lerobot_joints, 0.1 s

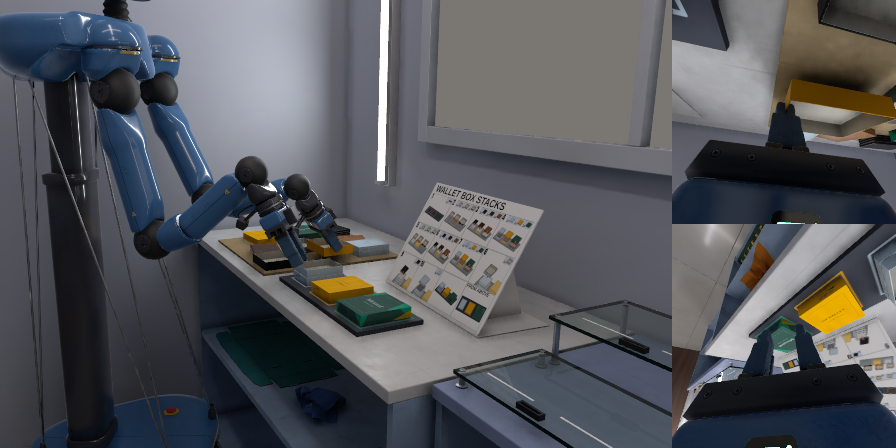R joints 20 8 123 4 -102 -6, 515 -359 129, 47 -10 -88, 21 98 0, 32. L joints -29 22 86 -27 -87 51, 617 37 57, 50 25 -83, -44 90 0, 1. Torso joints 637. Base. Camera 547 -1752 513, 4 98 -21, 100 -4 1
{"right_j1.pos": 20.1, "right_j2.pos": 7.6, "right_j3.pos": 122.9, "right_j4.pos": 3.8, "right_j5.pos": -101.8, "right_j6.pos": -6.0, "right_grip.pos": 35, "left_j1.pos": -28.8, "left_j2.pos": 22.1, "left_j3.pos": 85.9, "left_j4.pos": -27.3, "left_j5.pos": -87.0, "left_j6.pos": 50.9, "left_grip.pos": 1, "t1.pos": 636.9, "forward.pos": 0.0, "left.pos": 0.0, "turn_left.pos": 0.0}

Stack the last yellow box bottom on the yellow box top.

{"right_j1.pos": 20.1, "right_j2.pos": 7.6, "right_j3.pos": 122.9, "right_j4.pos": 3.8, "right_j5.pos": -101.8, "right_j6.pos": -6.0, "right_grip.pos": 35, "left_j1.pos": -28.8, "left_j2.pos": 22.3, "left_j3.pos": 86.1, "left_j4.pos": -27.4, "left_j5.pos": -87.5, "left_j6.pos": 50.7, "left_grip.pos": 0, "t1.pos": 636.9, "forward.pos": -0.1, "left.pos": 0.1, "turn_left.pos": 0.0}
